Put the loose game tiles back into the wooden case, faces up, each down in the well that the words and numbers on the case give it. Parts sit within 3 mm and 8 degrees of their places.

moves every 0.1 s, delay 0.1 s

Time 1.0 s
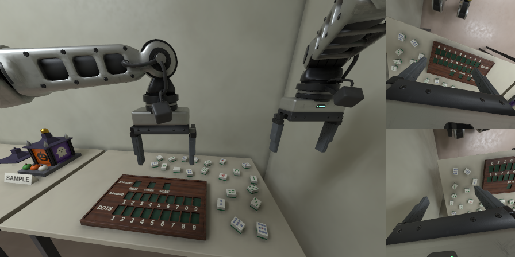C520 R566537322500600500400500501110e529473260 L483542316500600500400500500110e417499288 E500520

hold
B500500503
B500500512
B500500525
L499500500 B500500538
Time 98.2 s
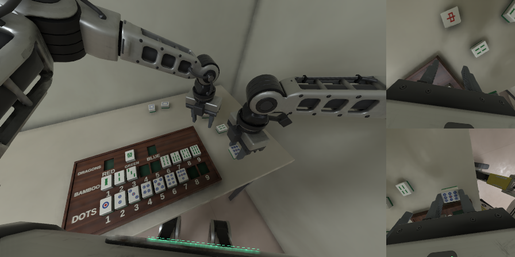C550 R532589304500600500528500404039e602526287 L509591340502600505591500459056e447508313 E505550

R465501488500496500500 L509501534502481499500
R465502488500497500500 L508502533501481500500
R468503489500497501500 L507504531501480500500
R472505490500497501500 L506507527502481500500
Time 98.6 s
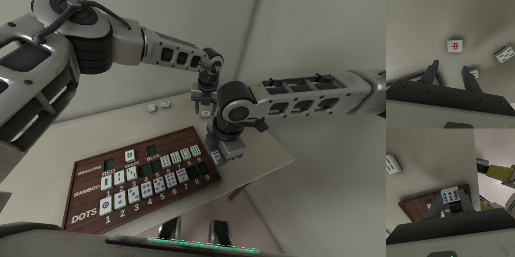C550 R515590299501600500534500406039e585527298 L513592356500600506599500490056e459516313 E505550

R480508493499498500500 L504509519502485500500
R488509496499498500500 L503510512502489500500
R495505498 L501507506501494500500
hold
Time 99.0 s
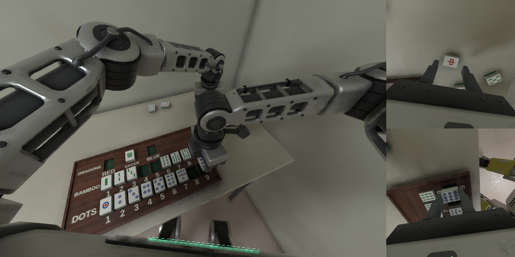C550 R508593296500600499537499407039e579530300 L515596363499600508599500511056e465521312 E505550

hold
R500500500
hold
hold
R500507500 L500507500
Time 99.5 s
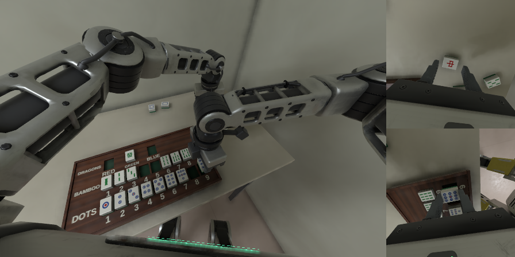C550 R508593296500600500537500407039e579530300 L515596364499600509599500511056e465521312 E505550

R499514500 L500513500500501500500
R499515500 L500515500
R500512500501500500500 L500512501
R500509500 L500509500
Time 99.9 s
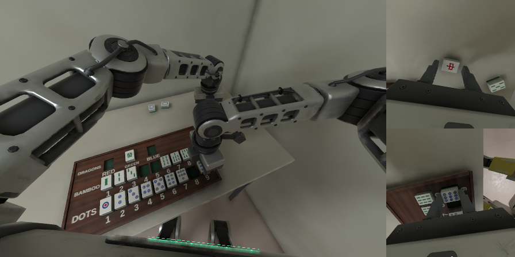C550 R507599296500600500537500407039e579533300 L515601364499600508599500510056e466525311 E505550

R500505500 L500506500
R500502500 L500503500
R500501500
hold
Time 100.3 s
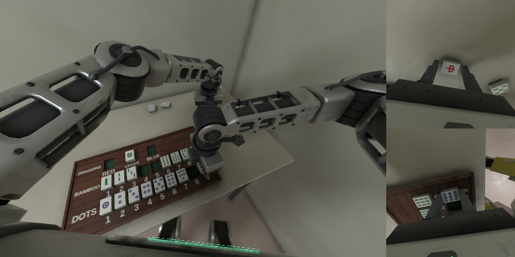C550 R507600296500600500537500407039e578534300 L515603364499600509599500510056e466526311 E505550

R500501500500500500517 L500500500500500500474
hold
hold
hold
